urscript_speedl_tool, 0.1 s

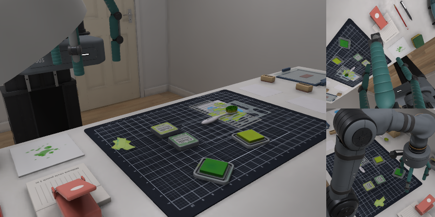R -142 98 470, 0 100 0, -79 0 -61, 109. Camera 352, -1 37 93, 100 3 0

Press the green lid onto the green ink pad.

speedl(in_tool([0.001, -0.230, 0.066, 0.01, -0.03, -0.29]), a=5)
rq_move(70)
